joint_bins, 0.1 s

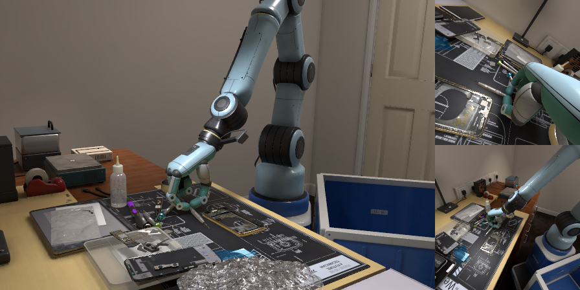R joints -70 -17 33 126 93 -13 -67, 437 429 6, -4 10 -99, 75 66 3, 0, tips 21 45 128, 22 65 130, 8 54 75, -12 51 67, -27 50 61. Camera 180 1314 361, 21 -96 -21, -98 -21 2

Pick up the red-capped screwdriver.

128 128 128 128 128 128 128 0 128 128 128 128 128 128 128 128 128 128 128 128 128 128 128
